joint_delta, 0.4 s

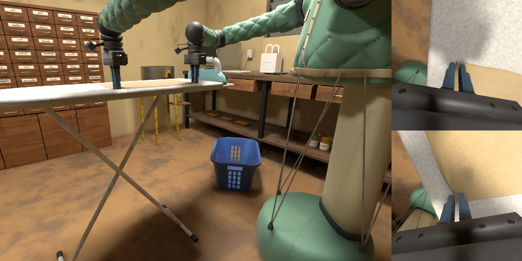R joints 78 37 -89 120 77 -89 38, 619 -48 893, 1 0 -100, 71 -71 1, 10. L joints 82 39 -89 87 83 -85 93, 879 210 893, 1 0 -100, 71 -71 0, 9. Torso joints 667. Camera 484 985 981, 12 -94 -31, -99 -12 0

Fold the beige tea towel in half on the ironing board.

R499506501495501503489495 L498493501490502500498495
